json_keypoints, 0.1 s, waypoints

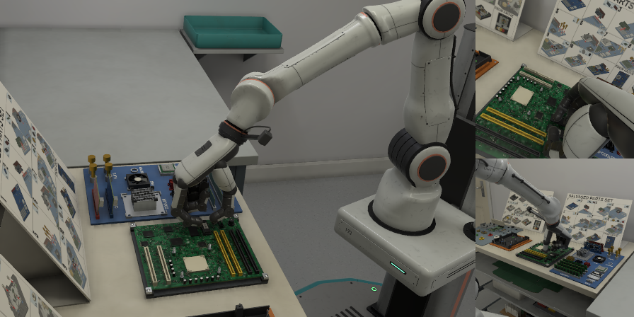R 579 -129 35, -5 25 -97, 92 -37 -14, 3, tips 25 49 154, 25 85 156, 9 61 105, -14 57 94, -30 55 85. Base. Camera 1209 690 791, -56 -66 -49, -80 60 11
{"arm": {"points": [584.7, -159.2, 150.9, 568.4, -124.5, 36.7, 589.5, -133.0, 33.4], "thumb": [24.5, 49.0, 154.3], "index": [25.2, 85.1, 156.5], "middle": [9.1, 61.4, 105.1], "ring": [-14.0, 57.1, 93.7], "little": [-29.9, 55.1, 85.1]}, "base": [0.0, 0.0, 0.000]}

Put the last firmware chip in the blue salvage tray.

{"arm": {"points": [583.3, -161.2, 151.0, 567.9, -125.9, 36.8, 588.9, -134.3, 33.7], "thumb": [24.4, 48.3, 154.3], "index": [24.7, 86.0, 157.0], "middle": [8.7, 61.7, 104.7], "ring": [-14.1, 57.3, 92.4], "little": [-29.5, 55.1, 85.0]}, "base": [-0.7, -0.3, 0.000]}
